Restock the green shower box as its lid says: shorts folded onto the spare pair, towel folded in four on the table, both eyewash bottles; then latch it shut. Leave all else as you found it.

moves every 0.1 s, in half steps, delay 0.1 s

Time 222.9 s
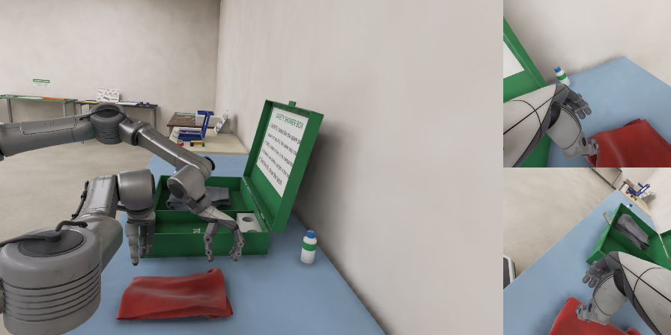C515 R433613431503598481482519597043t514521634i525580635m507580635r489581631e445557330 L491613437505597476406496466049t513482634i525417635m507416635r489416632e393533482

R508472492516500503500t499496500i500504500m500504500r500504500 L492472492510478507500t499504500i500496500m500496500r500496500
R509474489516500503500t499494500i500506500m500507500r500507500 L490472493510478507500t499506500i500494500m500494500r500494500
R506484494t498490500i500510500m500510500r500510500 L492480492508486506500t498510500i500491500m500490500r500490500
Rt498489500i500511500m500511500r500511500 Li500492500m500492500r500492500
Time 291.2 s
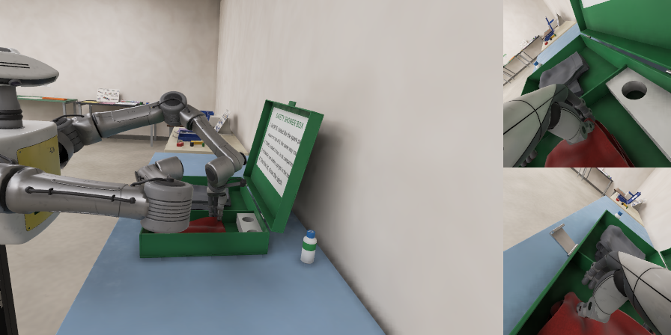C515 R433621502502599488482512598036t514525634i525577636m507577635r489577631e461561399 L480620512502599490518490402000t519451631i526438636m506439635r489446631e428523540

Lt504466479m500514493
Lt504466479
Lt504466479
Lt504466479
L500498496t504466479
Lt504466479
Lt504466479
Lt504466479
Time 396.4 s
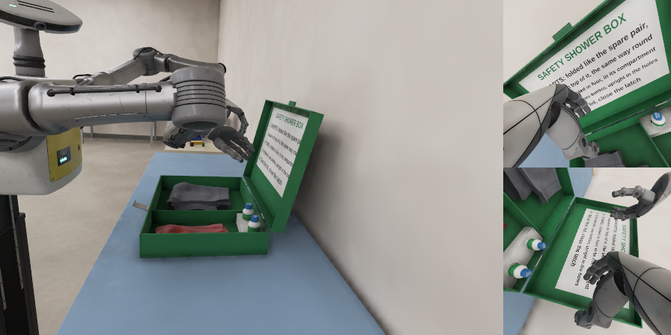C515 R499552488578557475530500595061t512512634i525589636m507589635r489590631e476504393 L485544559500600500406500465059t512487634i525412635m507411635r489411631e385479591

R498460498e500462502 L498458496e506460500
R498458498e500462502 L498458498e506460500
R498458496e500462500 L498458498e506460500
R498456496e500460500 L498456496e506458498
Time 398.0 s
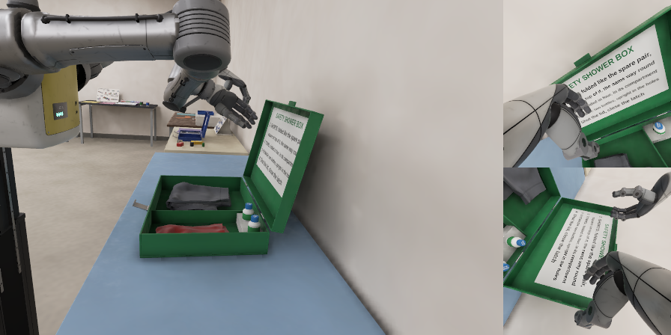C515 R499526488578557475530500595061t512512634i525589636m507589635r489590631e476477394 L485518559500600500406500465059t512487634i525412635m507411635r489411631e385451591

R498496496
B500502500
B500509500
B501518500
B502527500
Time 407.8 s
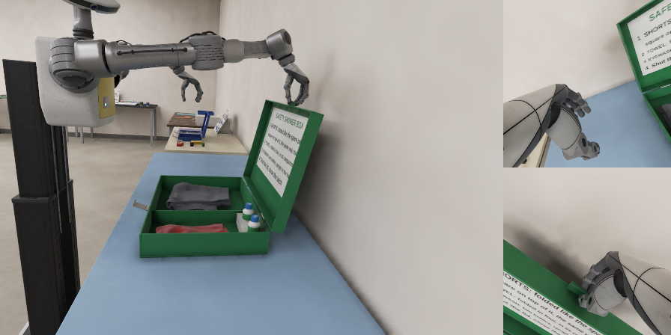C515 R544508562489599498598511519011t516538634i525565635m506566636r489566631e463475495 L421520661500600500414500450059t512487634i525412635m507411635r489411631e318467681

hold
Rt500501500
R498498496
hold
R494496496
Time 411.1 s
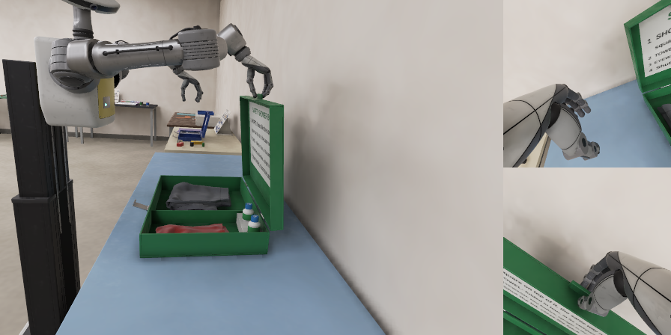C515 R508504555510599502598490519015t516535635i525566635m506566635r489566632e464476463 L421520661500600500414500450059t512487634i525412635m507411635r489411631e317468681

R455504489502500494500e497498486
R455504489502500494500
R457504490500500494500
R461504490500500494500
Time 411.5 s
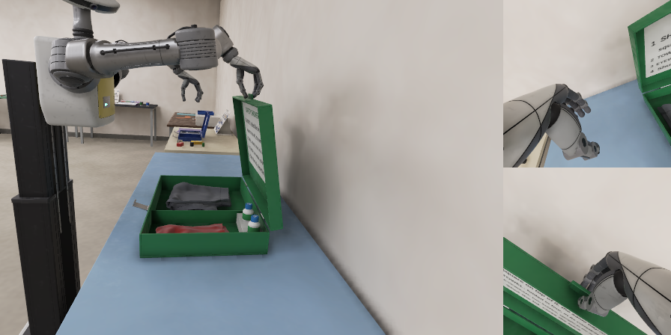C515 R499505554516599503597484518015t516535635i525566635m506566635r489566632e463476459 L421520661500600500414500450059t512487634i525412635m507411635r489411631e318467681

R465504492500500496500
R471504492500500496500
R476504493
R480502493502500498500
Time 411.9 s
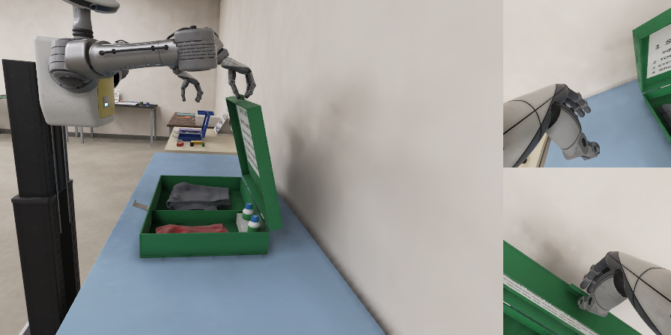C515 R492506553519598503596480518015t516535635i525566635m506566635r489566632e463477458 L421520661500600500414500450059t512487634i525412635m507411635r489411631e318467681

R488500495
R496500496500500500500
Rt500501499
hold
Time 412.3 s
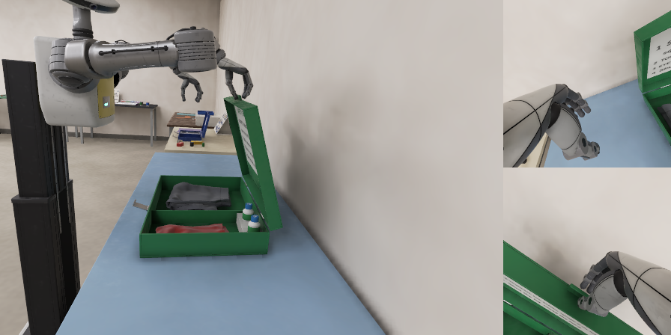C515 R490506552520598504596480518015t516535635i525566635m506566635r489566632e463478457 L421520661500600500414500450059t512487634i525412635m507411635r489411631e318467681

hold
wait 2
R500498496t500502500 B499500500
R502498498 B498500500
R504498498 B497500500
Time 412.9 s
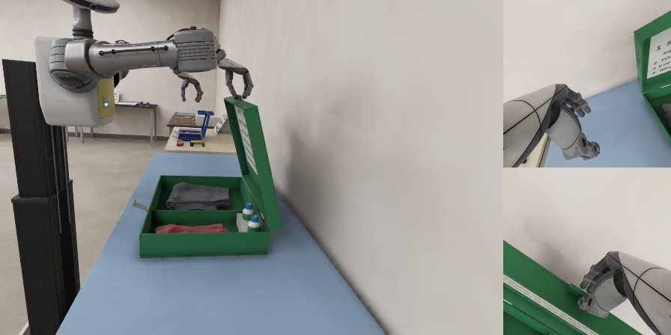C515 R491506552520598504596480518015t516535634i525566635m506566635r489566632e463478457 L421520661500600500414500450059t512487634i525412635m507411635r489411631e317467681

R506498498 B496500500
R508498498 B495500500
R508498500 B494500500
R510498499 B493500500
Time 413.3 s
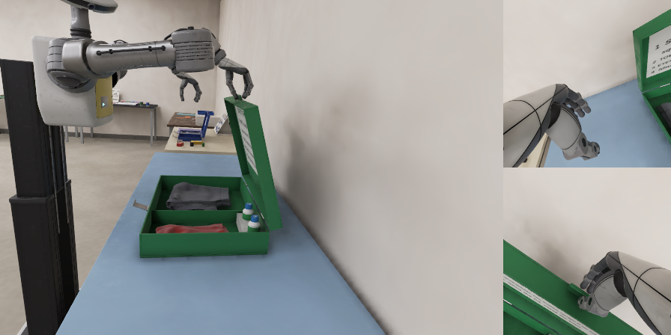C515 R491506552520598504596480518014t516536634i525566635m506566635r489566632e461478457 L420520661500600500414500450059t512487634i525412635m507411635r489411631e316467681

R514498499 B493500500
R516498501 B492500500
R516498501 B490500500
R518498501 B489500500
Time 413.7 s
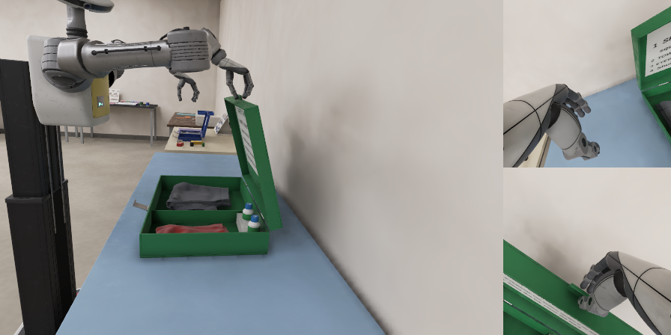C515 R491506552520598504596480518014t516536634i525566635m506566635r489566632e458478457 L416520660500600500414500450059t512487634i525412635m507411635r489411631e313467680

R518498501 B489500500
R520498501 B489500500
R524498501e500496506 B488500500
R524498501 B487500500
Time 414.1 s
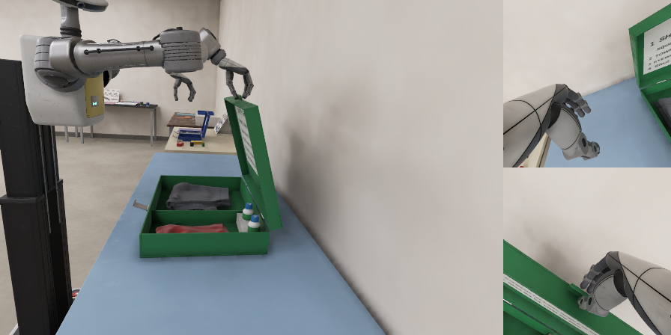C515 R491506552520598504596480518014t516536634i525566635m506566635r489566632e454479457 L411520659500600500414500450059t512487634i525412635m507411635r489411631e308467679

R524498503 B486500499
R524498503 B485500499
R526498502 B485500500
R528498502 B484500500
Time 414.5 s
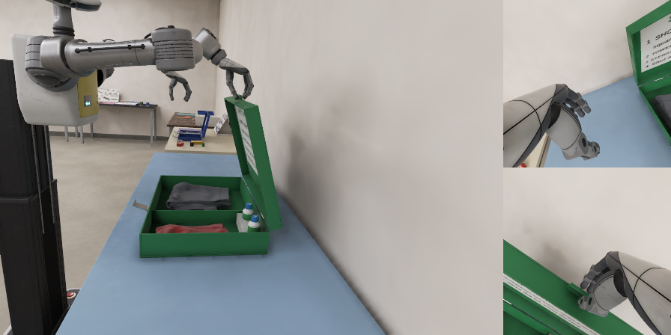C515 R491506552520598504596480518014t516536634i525566635m506566635r489566632e448478457 L406520658500600500413500450059t512487634i525412635m507411635r489411631e303467678

R530498502t500501500 B484500500
R530498502t500500499 B484500500
R530498502t500500499 B483500500
R532498502t500501500 B483500500
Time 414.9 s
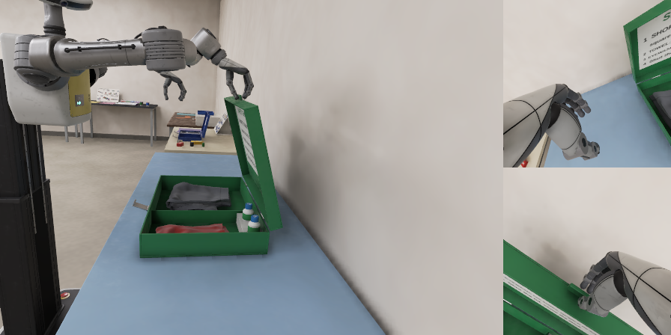C515 R491506552519598504596480518014t516535634i525566635m506566635r489566632e442479458 L399520657500600500413500450059t512487634i525412635m507411635r489411631e296467677

R530496502t500500501 B483500500
R532496502 B483500500
R532498504 B482500499
R532498504e503498520 B482500499
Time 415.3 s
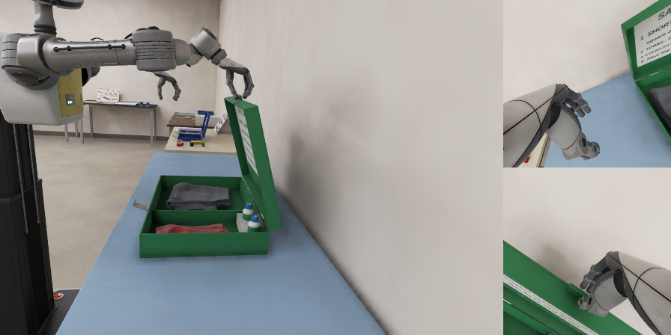C515 R491506552519598504596480518015t516535635i525566635m506566635r489566632e435480459 L392520656500600500413500450059t512487634i525412635m507411635r489411631e289467675

R532498502t500502499e501494516 B482500500
R532498502e501496518 B483500500
R532498504e503506524 B483500500
R532496504e503502524 B483500500
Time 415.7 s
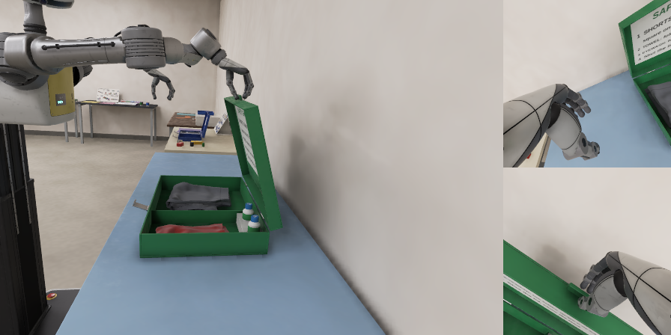C515 R491506552520598503596480518015t516535634i525566635m506566635r489566632e428479461 L384520654500600500413500450059t512487634i525412635m507411635r489411631e281468674

R530500502 B483500500
R528498500 B483500500
R528498502 B484500500
R528498504 B484500500
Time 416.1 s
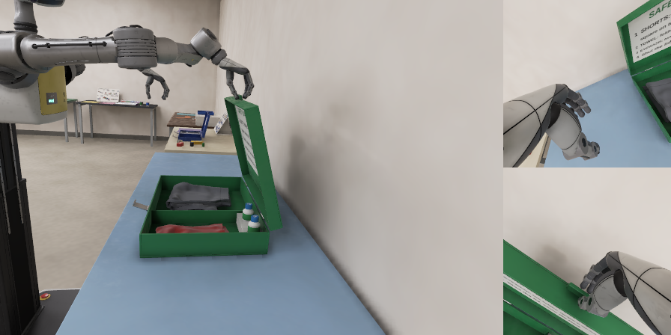C515 R491506552519598504596480518014t516536634i525566635m506566635r489566632e421479463 L377520653500600500413500450059t512487634i525412635m507411635r489411631e274467673

R530498502 B484500500
R528498502 B485500500
R524496503 B486500500
R524498503 B486500499
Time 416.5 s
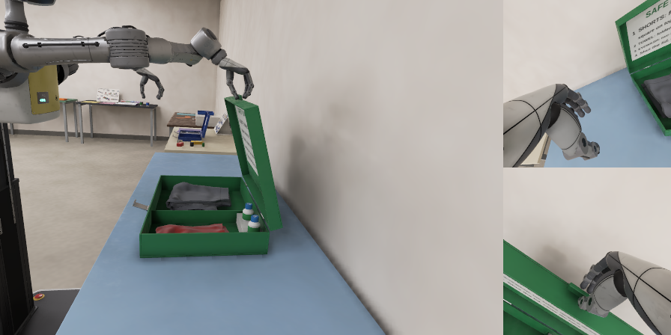C515 R491506552519598504596480518014t516536634i525566635m506566635r489566632e415479467 L370520651500600500413500450059t512487634i525412635m507411635r489411631e267467672

R524498501 B487500499
R522498501 B488500500
R520498501 B488500500
R518498501 B489500500
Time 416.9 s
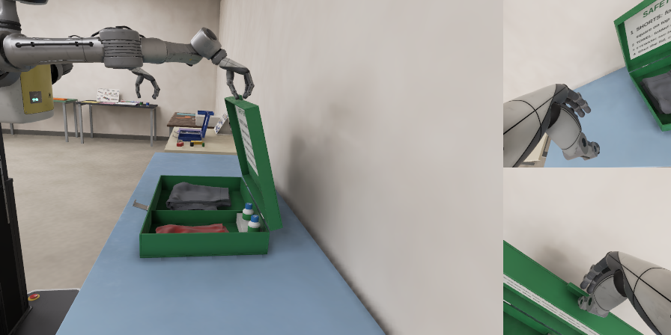C515 R491506552519598504596480518014t516536634i525566635m506566635r489566632e409480470 L365520650500600500413500450059t512487634i525412635m507411635r489411631e262467671

R516498499 B490500500
R516498499 B491500500
R514498499 B492500500
R512498499t500500501 B492500500
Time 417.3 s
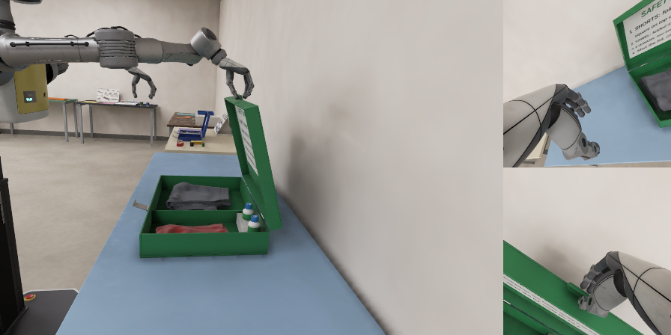C515 R491506551520598504596480518014t516536634i525566635m506566635r489566632e405480473 L361520649500600500413500450059t512487634i525412635m507411635r489411631e258467670

R512498499 B493500500
R508498500 B494500500
R506496500 B496500500
R506498498t500501499 B496500500
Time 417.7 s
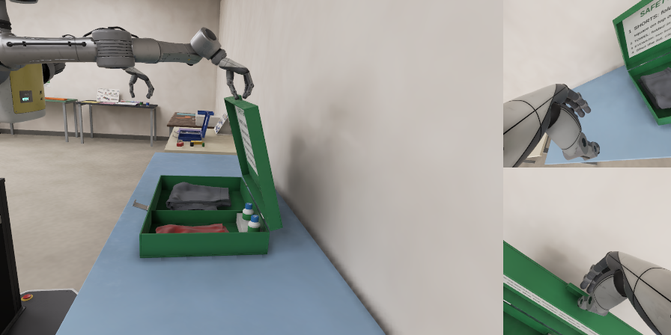C515 R491506551520598504596480518015t516535635i525566635m506566635r489566632e402480475 L358520649500600500413500450059t512487634i525412635m507411635r489411631e255467669

hold
R500498496t500502499 B498501500
hold
hold
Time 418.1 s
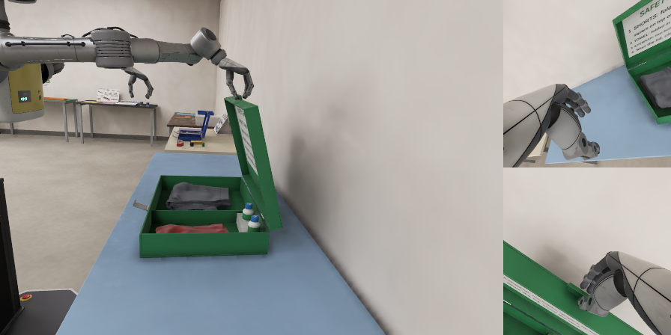C515 R491506551520598504596480518015t516535634i525566635m506566635r489566632e400480476 L357520649500600500413500450059t512487634i525412635m507411635r489411631e254467669

hold
hold
R490500497
R482500499502498498500
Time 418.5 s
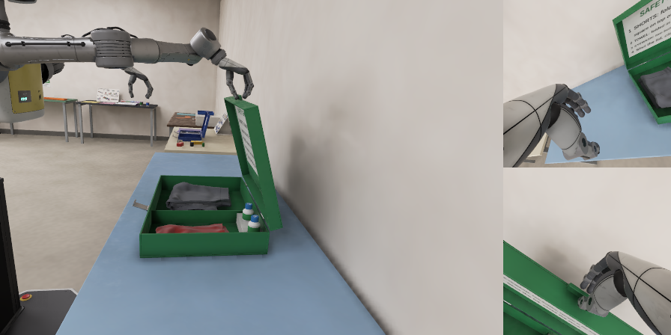C515 R491506552520598504596480518015t516535634i525566635m506566635r489566632e400480476 L357520649500600500413500450059t512487634i525412635m507411635r489411631e253467669

R472504496502498494500
R463508492502500494500
R457512488502500494500
R449514487502500494500
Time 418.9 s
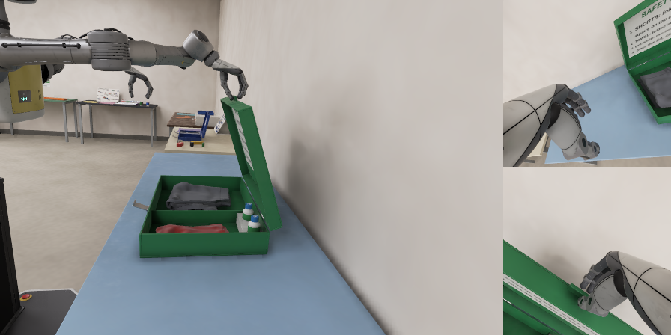C515 R485507551524597505595475518014t516536634i525566635m506566635r489566632e401482470 L357520649500600500413500450059t512487634i525412635m507411635r489411631e253467669

R443518485502500492500t500500499
R441520485502500492500t500500499e500520460
R441524485502500492500t500501500e498516460
R441524485502500492500e498522464
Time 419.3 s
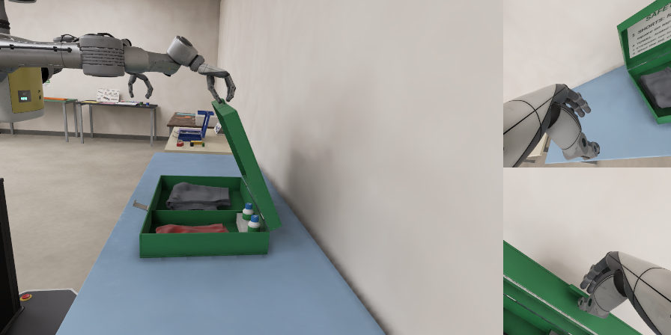C515 R474511549531595506593469518016t516534634i525566635m506566635r489566632e401486460 L357520649500600500413500450059t512487634i525412635m507411635r489411631e253467669

R441526487502500492500e498526470
R443528487501500490500
R443532487501500490500t501503499
R443532487502500492500
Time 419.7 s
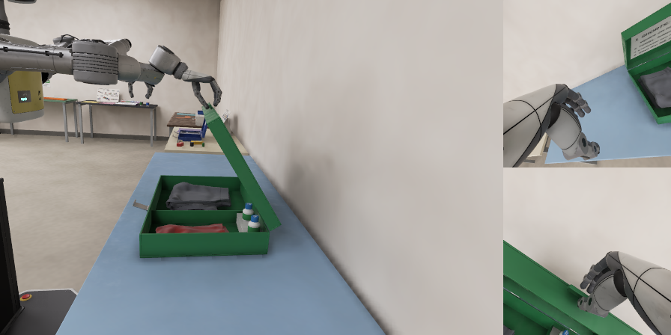C515 R462517547538592507590461517016t516534635i525566635m506566635r489566632e400491452 L357520649500600500413500450059t512487634i525412635m507411635r489411631e254467669

R445532487502500492500t501504499
R447534487502500492500
R449536487502500492500e495530488
R449538487501500490500t501505499e496528492
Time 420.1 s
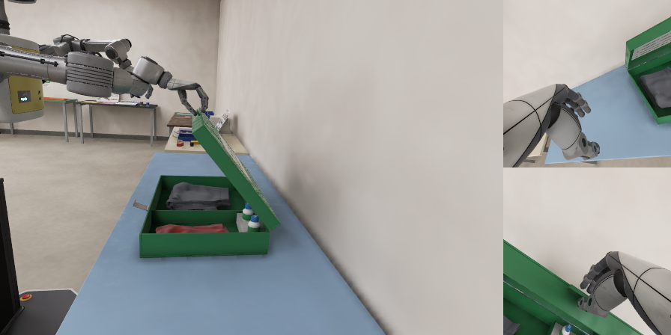C515 R452523545544589509588455517016t516534634i525566635m506566635r489566632e399498447 L357520649500600500413500450059t512487634i525412635m507411635r489411631e254467669

R449538489501500490500
R451542489501500490500
R453542489501500490500
R453544489501502490500t501505499
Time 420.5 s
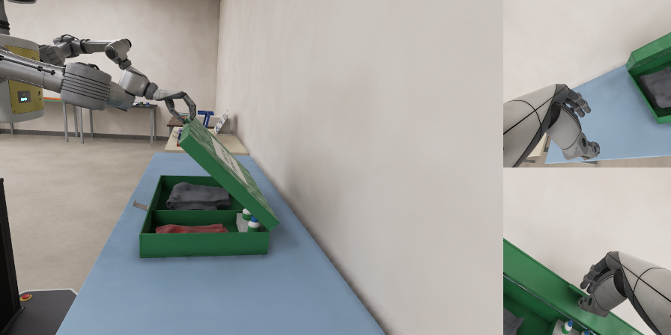C515 R442532543551586510584448516015t516535634i525566635m506566635r489566632e397506444 L357520649500600500413500450059t512487634i525412635m507411635r489411631e254468669

R457544490502502492500e492538502
R461540492502500492500e494528500
R467536492502500492500
R469534492502500492500
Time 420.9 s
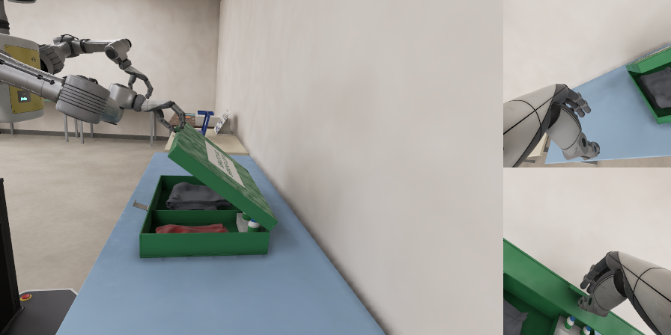C515 R432542541557581511580442515015t516535634i525566635m506566635r489566632e396514444 L357520649500600500413500450059t512487634i525412635m507411635r489411631e254467669

R474532494502500494500t501505499
R478530493500500494500
R482524493500500494500
R484520495502500494500
